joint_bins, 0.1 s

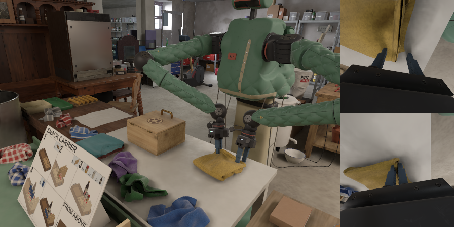R joints 83 10 -125 122 -141 58 44, 448 155 21, 20 29 -93, -98 6 -20, 8. L joints 70 65 -120 140 26 -71 5, 431 278 23, 30 4 -95, -95 -4 -30, 54. Torso joints 787. Camera 1326 798 616, -60 -72 -35, -77 64 2

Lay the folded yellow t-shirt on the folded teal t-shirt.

128 128 128 128 128 128 128 17 128 128 128 128 128 128 128 119 128
